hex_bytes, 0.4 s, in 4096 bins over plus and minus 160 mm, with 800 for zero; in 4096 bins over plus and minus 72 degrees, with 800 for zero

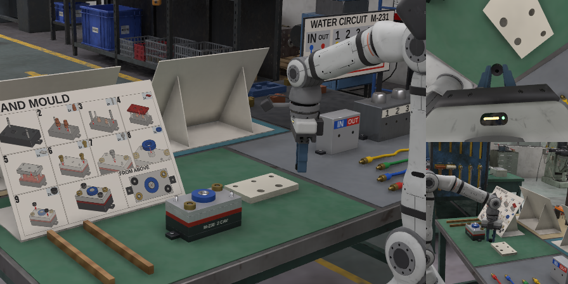R 216 531 1532, 0 100 1, 0 -1 100, 25. Base. Camera 624, 0 30 95, 100 -1 0

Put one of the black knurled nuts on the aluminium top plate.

A2464073E8047F963CFF5800800800
